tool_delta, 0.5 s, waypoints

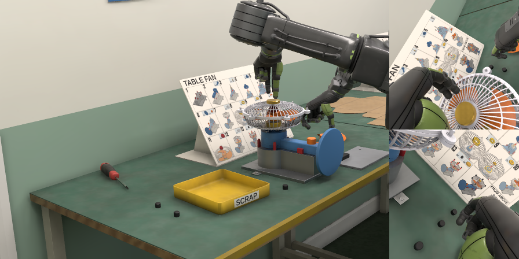R 381 479 1769, 1 100 0, -84 1 54, 42, tips 15 5 124, 16 79 112, 6 44 74, -10 40 66, -21 39 60. L 219 318 1641, -1 100 2, 4 2 -100, 56, tips 15 -11 124, 25 -82 126, 7 -83 126, -10 -43 57, -22 -41 52. Base. Camera 557, -1 25 97, 100 5 0

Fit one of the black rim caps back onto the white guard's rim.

R527488562500501491482t500516486i502487493m500500499r500500499l501500500 L499500496500500500524t500513500i499488500m500488500r500501507l501502507 B500500500
